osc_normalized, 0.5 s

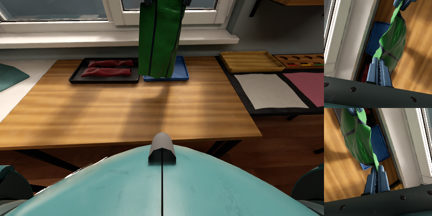R 608 -81 347, 50 17 -85, 87 -10 49, 2. L 607 46 347, 50 -22 -84, -87 -14 -48, 2. Base. Head 0 52. Camera 105 0 432, 62 0 -78, 0 -100 0

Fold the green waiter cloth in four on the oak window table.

[0.132, 0.003, -0.034, -0.001, -0.028, 0.003, 1.00, 0.132, -0.001, -0.036, 0.003, -0.039, 0.010, 0.98, 0.000, 0.000, 0.000, 0.000, 0.000]
